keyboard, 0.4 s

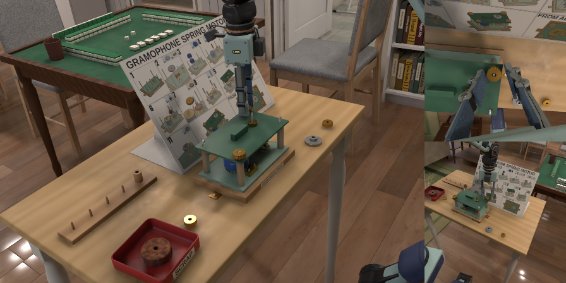R 36 487 945, 1 100 1, 29 -1 96, 37. Camera 611, -5 53 85, 100 10 0

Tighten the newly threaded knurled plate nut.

> f1 k1 q52
